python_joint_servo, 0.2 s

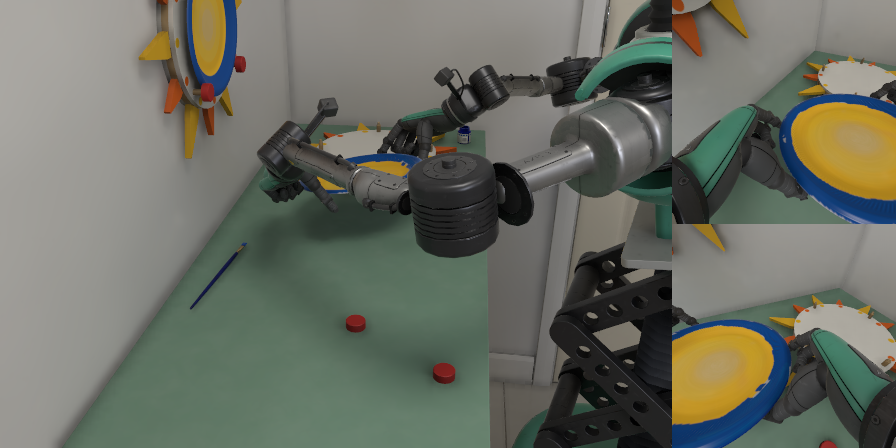R joints 64 41 -68 128 21 -82 113, 502 -16 84, 25 51 -83, 91 -42 2, 63, tips 16 -7 123, 16 97 126, 6 43 75, -10 40 66, -22 39 60. L joints 86 59 -81 88 116 -46 2, 585 173 85, -21 -52 -83, -92 40 -1, 67, tips 15 12 123, 16 -96 126, 6 -44 75, -9 -40 66, -21 -39 60. Torso joints 192. Base. Camera 18 1131 603, 42 -78 -46, -89 -46 -3
right.servo_j([1.122, 0.717, -1.181, 2.226, 0.373, -1.427, 1.964])
right.gripper.move(0.063)
right.move_thumb(0.016, -0.007, 0.123)
right.move_index(0.016, 0.097, 0.126)
right.move_middle(0.006, 0.043, 0.075)
right.move_ring(-0.010, 0.040, 0.066)
right.move_little(-0.022, 0.039, 0.060)
left.servo_j([1.496, 1.032, -1.410, 1.535, 2.017, -0.804, 0.036])
left.gripper.move(0.067)
left.move_thumb(0.015, 0.012, 0.123)
left.move_index(0.016, -0.096, 0.126)
left.move_middle(0.006, -0.044, 0.075)
left.move_ring(-0.009, -0.040, 0.066)
left.move_little(-0.021, -0.039, 0.060)
torso.move(0.192)
base.move(0.000, 0.000, 0.000)

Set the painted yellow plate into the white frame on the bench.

right.servo_j([1.104, 0.812, -1.140, 2.233, 0.419, -1.351, 1.924])
right.gripper.move(0.064)
right.move_thumb(0.016, -0.008, 0.123)
right.move_index(0.016, 0.100, 0.125)
right.move_middle(0.006, 0.043, 0.074)
right.move_little(-0.021, 0.039, 0.059)
left.servo_j([1.512, 0.956, -1.426, 1.512, 1.968, -0.780, 0.102])
left.move_middle(0.006, -0.043, 0.074)
left.move_ring(-0.010, -0.041, 0.066)
